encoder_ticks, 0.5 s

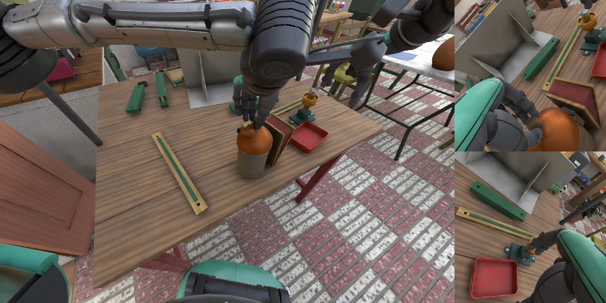R joints 109 60 -82 103 -98 71 -156, 570 -212 214, -1 -2 -100, 94 35 -1, 85, tips 15 -3 125, 24 97 126, 7 97 125, -10 41 66, -21 39 60. L joints 118 25 -90 119 68 -96 98, 451 -10 199, 6 1 -100, -99 -12 -6, 12, tips 15 -30 124, 21 -58 126, 3 -57 125, -13 -52 122, -28 -54 109. Torso joints 202. Base. Head 9 40. Camera 159 13 425, 63 11 -77, 15 -99 -3
3283,2727,1118,3215,938,2858,276,85,15,-3,125,24,97,126,7,97,125,-10,41,66,-21,39,60,3394,2338,1026,3398,2826,956,3167,12,15,-30,124,21,-58,126,3,-57,125,-13,-52,122,-28,-54,109,202,0,0,2048,2146,2505

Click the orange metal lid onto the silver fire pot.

3283,2725,1118,3212,938,2858,274,86,15,-3,125,24,98,126,7,97,125,-10,41,65,-21,39,59,3385,2338,1016,3400,2813,962,3173,0,17,-47,119,20,-46,121,4,-52,123,-13,-52,122,-28,-55,109,202,0,0,2048,2146,2503
